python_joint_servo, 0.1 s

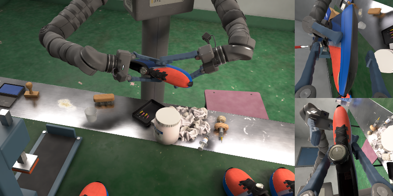R joints 32 60 -23 98 -70 75 -16, 540 -241 310, 23 94 -26, 26 -32 -91, 42. L joints 70 -7 -45 46 134 -101 64, 570 -214 315, -36 -83 -43, -3 47 -88, 124. Camera 1322 -648 956, -68 32 -66, 40 92 3
right.servo_j([0.550, 1.052, -0.407, 1.712, -1.224, 1.307, -0.272])
right.gripper.move(0.042)
left.servo_j([1.225, -0.118, -0.781, 0.811, 2.344, -1.771, 1.119])
left.gripper.move(0.124)

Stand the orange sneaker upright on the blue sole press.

right.servo_j([0.536, 1.080, -0.400, 1.724, -1.230, 1.289, -0.251])
right.gripper.move(0.034)
left.servo_j([1.248, -0.083, -0.767, 0.802, 2.391, -1.825, 1.136])
